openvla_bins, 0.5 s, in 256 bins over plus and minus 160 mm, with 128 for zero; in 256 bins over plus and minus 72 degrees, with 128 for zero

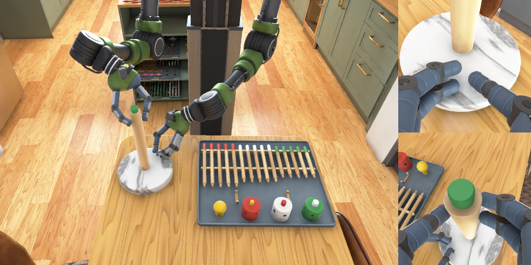R -178 -41 868, 30 95 -3, -91 28 -30, 29, tips 0 -23 146, 12 23 146, -12 23 147. L -135 62 1035, -56 83 -6, -73 -46 50, 8, tips 0 13 145, 12 -12 147, -12 -12 146. Base. Camera 1762, 0 -72 -69

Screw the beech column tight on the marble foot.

131 129 128 128 171 170 22 128 135 125 128 121 127 128 121 126 128 128 128 128 128 128 34 128 128 128 128 128 128 128 128 128 128 128 128
